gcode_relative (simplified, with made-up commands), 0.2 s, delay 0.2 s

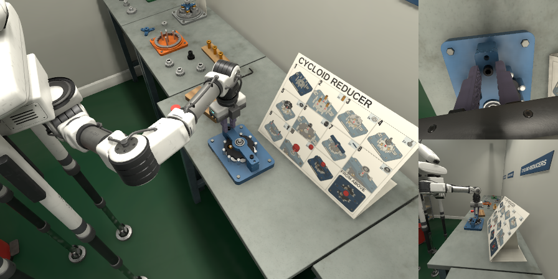R 697 -137 78, 0 0 -100, 99 17 0, 21. Base. Camera 411 -754 846, 21 60 -77, 90 -42 -9

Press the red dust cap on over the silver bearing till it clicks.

G91 G1 X-0.9 Y1.7 Z8.3 A1.7 B0.5 C10.6 S17.8
